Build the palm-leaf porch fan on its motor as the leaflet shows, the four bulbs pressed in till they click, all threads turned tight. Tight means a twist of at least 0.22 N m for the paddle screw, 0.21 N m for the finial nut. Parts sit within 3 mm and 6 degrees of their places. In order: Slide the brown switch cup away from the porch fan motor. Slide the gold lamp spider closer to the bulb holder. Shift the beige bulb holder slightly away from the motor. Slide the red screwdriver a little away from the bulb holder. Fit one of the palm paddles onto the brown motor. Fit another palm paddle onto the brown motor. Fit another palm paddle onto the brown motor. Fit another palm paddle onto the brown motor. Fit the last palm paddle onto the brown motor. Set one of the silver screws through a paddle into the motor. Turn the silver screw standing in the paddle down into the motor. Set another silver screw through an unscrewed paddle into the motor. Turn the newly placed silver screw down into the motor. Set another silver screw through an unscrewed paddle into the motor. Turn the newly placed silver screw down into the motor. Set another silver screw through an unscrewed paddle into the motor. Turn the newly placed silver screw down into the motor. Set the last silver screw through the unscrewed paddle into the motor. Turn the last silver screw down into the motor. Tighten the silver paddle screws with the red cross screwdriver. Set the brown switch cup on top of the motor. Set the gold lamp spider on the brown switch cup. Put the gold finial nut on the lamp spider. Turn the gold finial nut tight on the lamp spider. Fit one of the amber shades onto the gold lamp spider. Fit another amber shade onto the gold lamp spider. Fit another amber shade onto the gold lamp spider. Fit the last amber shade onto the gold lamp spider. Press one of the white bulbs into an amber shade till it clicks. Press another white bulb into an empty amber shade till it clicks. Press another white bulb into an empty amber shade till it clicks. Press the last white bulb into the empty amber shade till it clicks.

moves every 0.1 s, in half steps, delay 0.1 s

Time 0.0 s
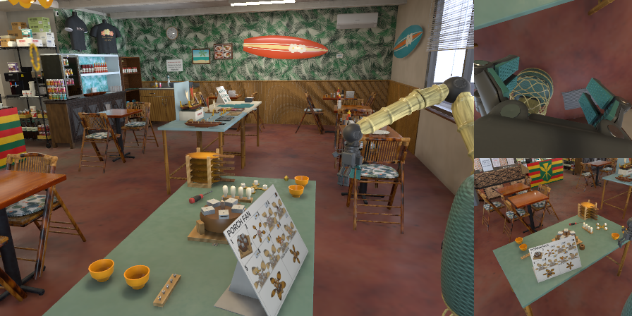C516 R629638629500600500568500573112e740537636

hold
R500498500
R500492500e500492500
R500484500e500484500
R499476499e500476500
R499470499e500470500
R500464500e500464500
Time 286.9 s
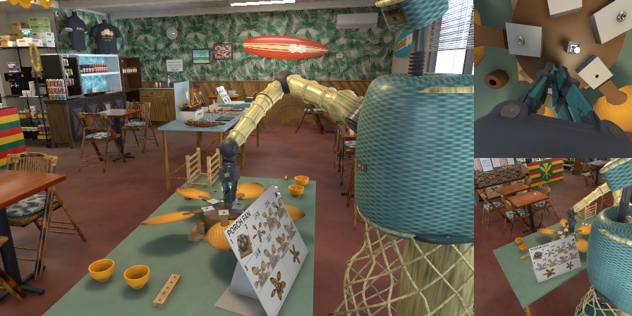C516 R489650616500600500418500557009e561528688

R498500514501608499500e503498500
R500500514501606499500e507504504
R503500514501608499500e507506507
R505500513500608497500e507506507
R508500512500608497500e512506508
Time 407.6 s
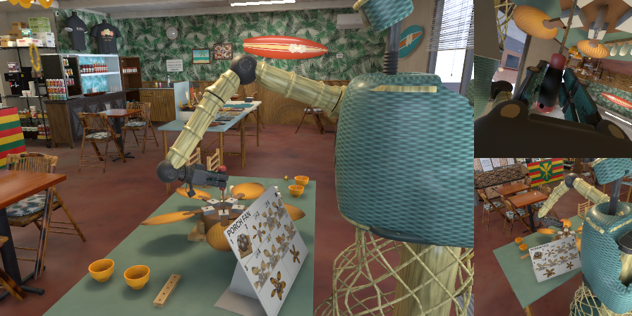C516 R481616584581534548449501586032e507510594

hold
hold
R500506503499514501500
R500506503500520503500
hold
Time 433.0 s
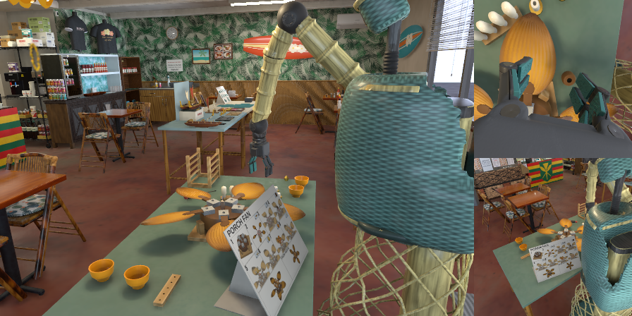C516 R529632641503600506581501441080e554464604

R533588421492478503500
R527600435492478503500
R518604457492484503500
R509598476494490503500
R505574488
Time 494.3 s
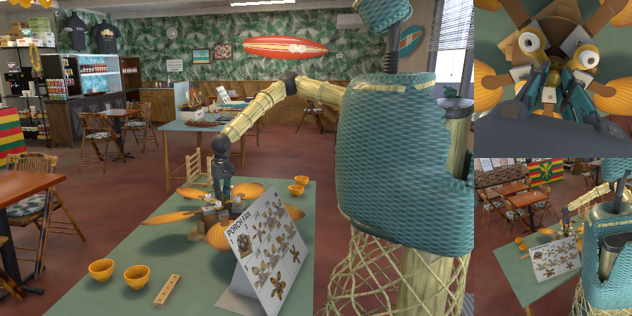C516 R482642604500600500405500469023e564527671

R499500501500600500500e497484492
R500500503500604497500
R500500503500604497500e494474483
R500500503501606499500e494474483
R500500503500606497500
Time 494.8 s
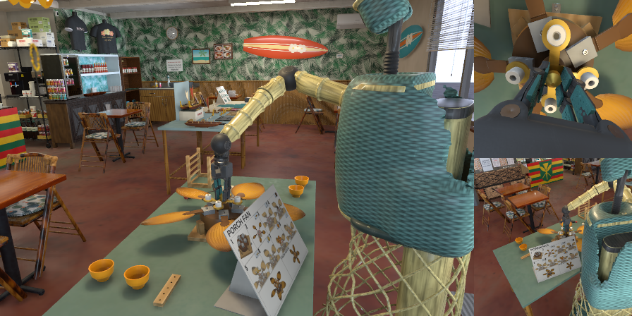C516 R482642604500600500421500561023e562521668

R500500503500606497500e491472478
R500500503500606497500
R500500503500608497500e492468473
R501500501500606497500
R501500501500604497500e490466469
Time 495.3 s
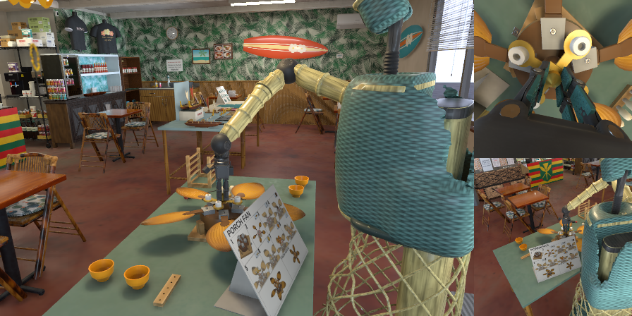C516 R482642604500600500509500600023e560512660

R503500503499606499500e492468471
R503500503499608499500
R501500501500610497500e489462457
R501500501500610497500
R501500501500610497500e487460447
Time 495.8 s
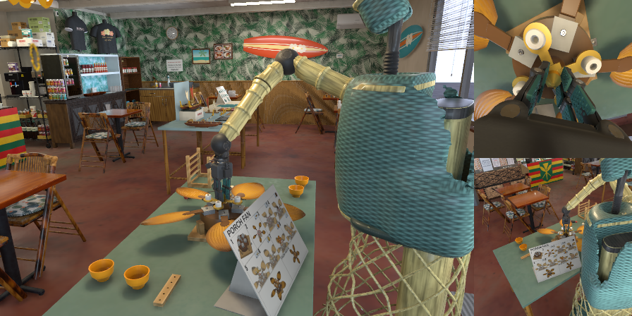C516 R482642604500600500590500544023e557501649

R501502501501612499500e487460444
R501502501501612499500
R501502501501612499500e485460428
R501502501501610499500
R501502501500596497500e485474434
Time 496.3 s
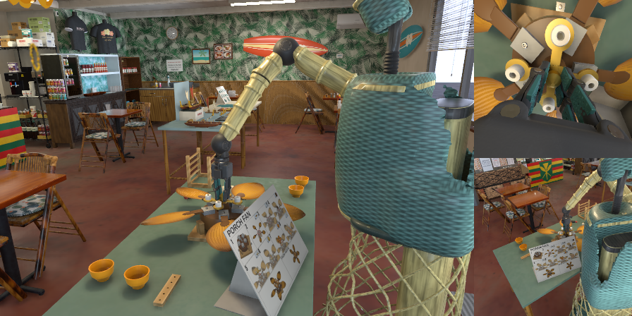C516 R482642604499600499583501444023e553491631

R500502503501574499500
R500502503501546499500e492490468
R500502503501520499500
hold
hold
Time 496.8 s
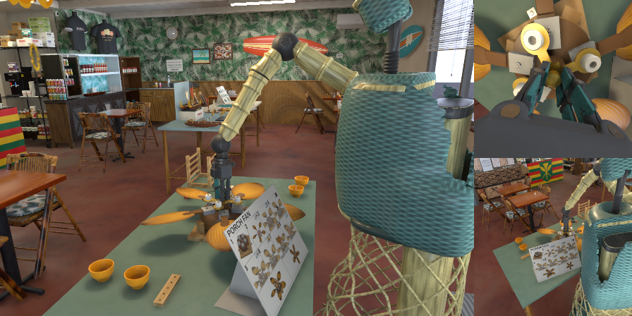C516 R482642604500600500557500418023e551488624

R500500503500502500518
hold
R500500500500502500500
hold
hold
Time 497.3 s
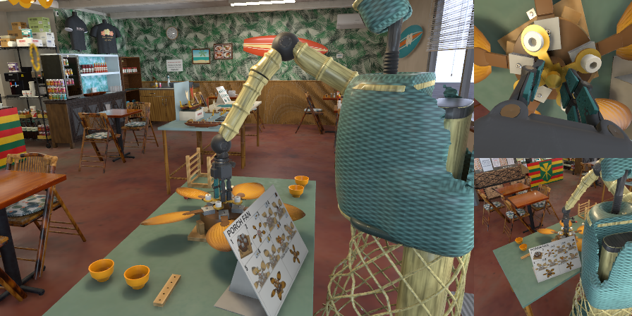C516 R482642604500600500556500417041e551488624

R500500500
hold
hold
R500500500
R500494500
R500474500
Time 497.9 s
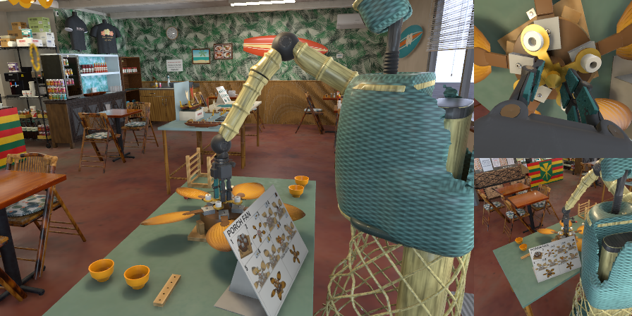C516 R482642604500600500556500417041e552488624

R501454501
R509440508e533462514
R519438521e540456516
R543454551e546450513
R566474578499500499540e549454521
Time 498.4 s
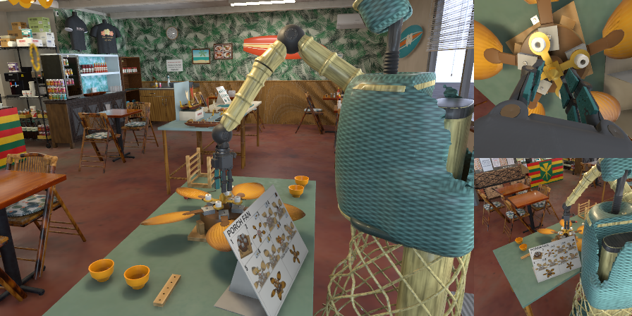C516 R485628608499600500556501417041e561477626

R577494591500500500540e545464525
R581510595501500499540
R581518595501500499540e537486543
R580520593e534490537
R581522595e535494544
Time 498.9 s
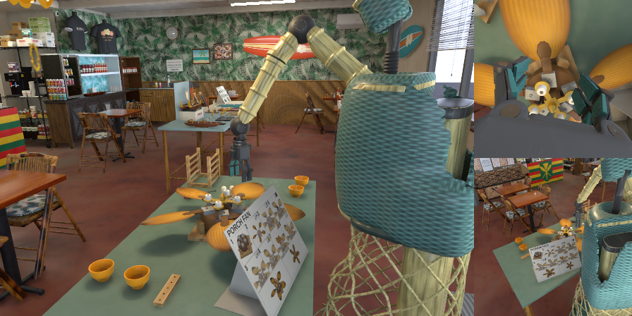C516 R506629633499600500557500418103e572470636

R583522596
R583522596
R581522592e547506563
R578520592
R580520593
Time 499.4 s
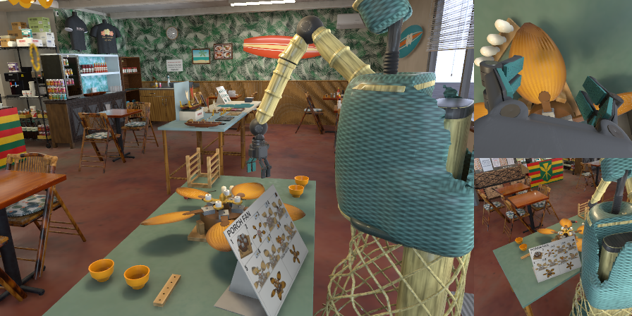C516 R529635659499600500557500418102e585472654

R581520595
R580522593e560516567
R580522593
R580522593
R580520593e569522558
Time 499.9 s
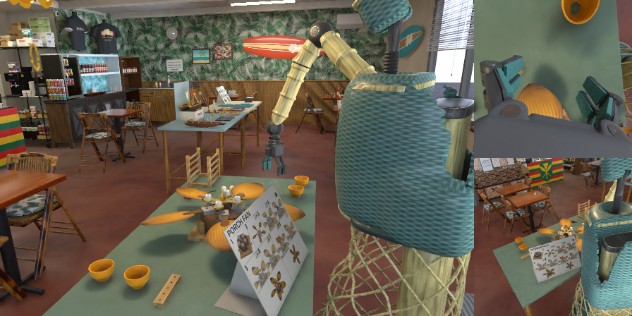C516 R551641685499600500557500418102e602476672

R580520593e576526560
R581522592e574528555
R581522595e577530553
R580522593
R580524593
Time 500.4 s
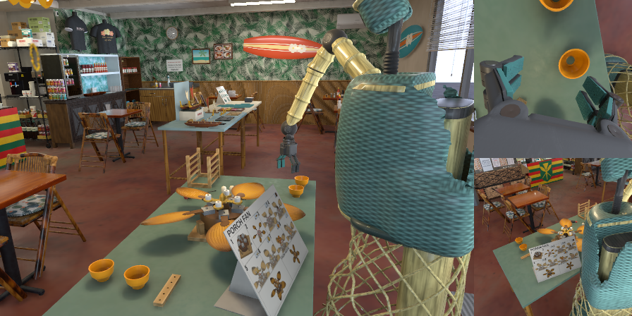C516 R574648711500600500557500418102e625484688

R578530592e574544547
R575540587e570552546
R563558573e547560541
R544566552
R522554529
